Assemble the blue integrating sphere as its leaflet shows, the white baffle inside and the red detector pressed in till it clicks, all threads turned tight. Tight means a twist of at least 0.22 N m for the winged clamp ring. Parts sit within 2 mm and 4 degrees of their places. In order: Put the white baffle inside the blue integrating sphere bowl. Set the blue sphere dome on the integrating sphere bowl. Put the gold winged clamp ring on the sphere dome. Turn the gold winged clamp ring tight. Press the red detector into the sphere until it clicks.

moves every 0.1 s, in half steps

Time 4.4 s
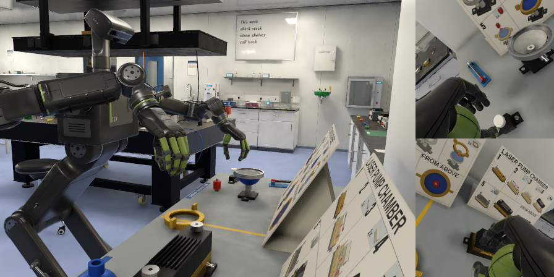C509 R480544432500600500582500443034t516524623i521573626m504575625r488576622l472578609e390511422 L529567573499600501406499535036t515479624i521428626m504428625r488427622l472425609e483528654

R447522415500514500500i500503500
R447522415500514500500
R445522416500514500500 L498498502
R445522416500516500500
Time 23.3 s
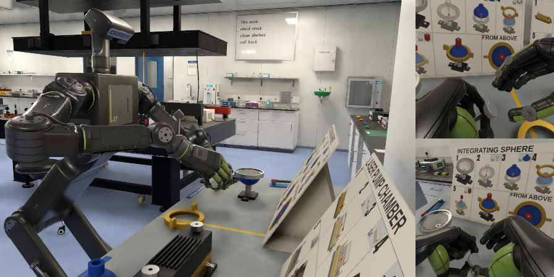C509 R507562486519576562597495476036t515521625i521573625m504573625r488573622l472575609e407526425 L511576492486575435402501522000t517464606i519447608m506456565r490458557l478459552e483559603

hold
hold
hold
hold
R498510511499502496500
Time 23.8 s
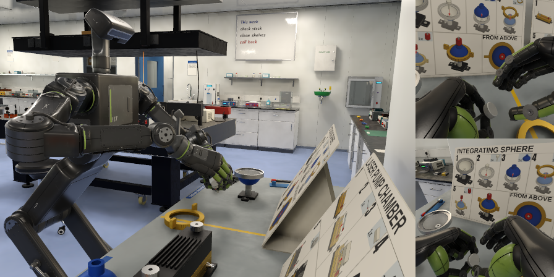C509 R507562486519576562597495476036t515521625i521573625m504573625r488573622l472575609e407526425 L511576493486574434402501522000t517464606i519447608m506456565r490458557l478459552e483559603

R498522517
R498524521500502498500
R502520518
R503514516
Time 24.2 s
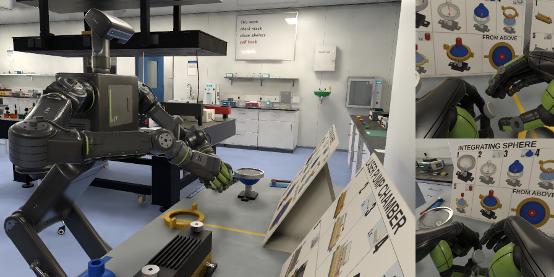C509 R508567489521576562597493475036t515521625i521573625m504573625r488573622l472575609e408530427 L511576493486574435402501522000t517464606i519447608m506456565r490458557l478459552e483559603

R503510512
R500506508
R499502506
hold
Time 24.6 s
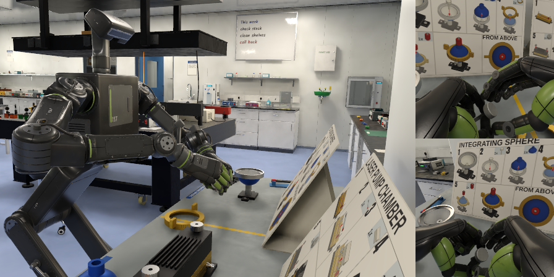C509 R508569491521576562597494475036t515521625i521573625m504573625r488573622l472575609e409531427 L511576493486574435402501522000t517464606i519447608m506456565r490458557l478459552e483559603

hold
R498500502
R499500504t500506500i500495500m500494500r500494500l500495500
R499500504i500489500m500489500r500489500l500489500
